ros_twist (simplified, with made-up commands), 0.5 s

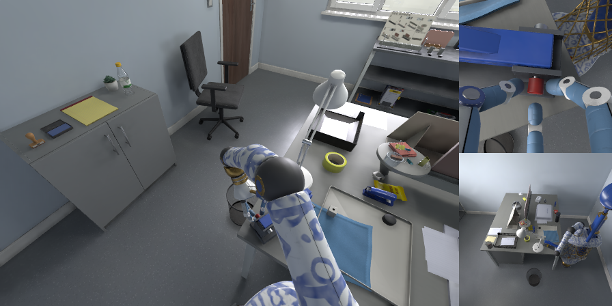R 365 293 57, -22 -59 -78, -68 66 -31, 28, tips 0 -23 146, 19 11 146, -18 10 145. Base. Head 31 46. Camera 9 193 764, 59 36 -72, 52 -85 0

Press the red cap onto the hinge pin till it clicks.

twist: {linear: {x: 0.000, y: 0.000, z: 0.035}, angular: {x: 0.00, y: -0.02, z: -0.03}}
gripper: {position: 0.058}
thumb: {thumb_x: 0.000, thumb_y: -0.029, thumb_z: 0.000}
index: {index_x: 0.032, index_y: 0.019, index_z: 0.000}
middle: {middle_x: -0.026, middle_y: 0.015, middle_z: 0.001}
cmd_vel: {linear: {x: 0.000, y: 0.000}, angular: {z: 0.000}}
head: {pan: 0.00, tilt: 0.00}
